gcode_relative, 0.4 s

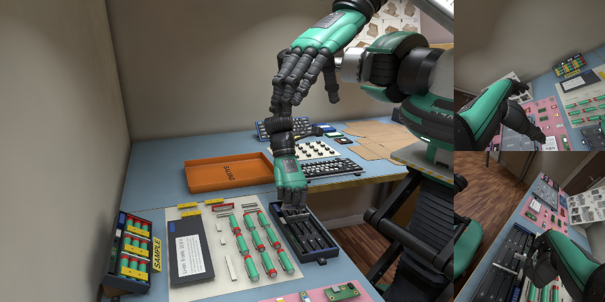R 403 -150 78, -7 -4 -100, 31 95 -6, 0, tips 17 38 106, 19 52 108, 7 45 63, -10 41 57, -22 41 51. L 519 -10 409, 0 0 -100, -100 0 0, 96, tips 15 12 123, 21 -106 124, 4 -106 125, -13 -107 122, -28 -104 102. Base. Camera 833 347 531, -39 -82 -41, -90 44 -3

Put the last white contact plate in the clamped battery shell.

T1 G91 G1 X-12.9 Y40.6 Z-28.1 A1.0 B0.5 C-0.2 S0.0
T1 M100 (ring) -0.3 1.2 -0.6
T1 M100 (little) -0.5 1.2 -0.4
